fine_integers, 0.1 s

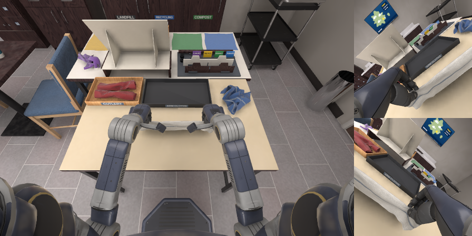R 467 -125 142, 19 1 -98, 98 7 19, 0, tips 16 39 124, 21 52 126, 4 50 125, -13 47 122, -27 49 109. L 467 127 140, 19 -1 -98, -98 7 -19, 0, tips 12 -39 124, 22 -52 126, 3 -54 125, -13 -48 122, -28 -49 109. Base. Head 0 56. Camera 103 0 707, 56 0 -83, 0 -100 0
46736,-12540,14211,20478,21888,2089,0,1578,3941,12399,2142,5245,12578,374,5028,12469,-1284,4659,12191,-2729,4902,10913,46744,12728,14049,-20512,21946,-2087,0,1193,-3934,12394,2169,-5158,12578,342,-5364,12497,-1259,-4750,12194,-2763,-4936,10942,0,0,0,-4,9788

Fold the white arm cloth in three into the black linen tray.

48986,-12539,17070,20202,21565,2781,0,1669,5539,11799,2009,4271,12148,445,4656,12286,-1283,4650,12189,-2718,4900,10913,48994,12733,16870,-20205,21622,-2703,0,1672,-5605,11748,2050,-4141,12162,387,-4991,12350,-1255,-4811,12186,-2761,-4931,10942,-2,17,0,-10,9786
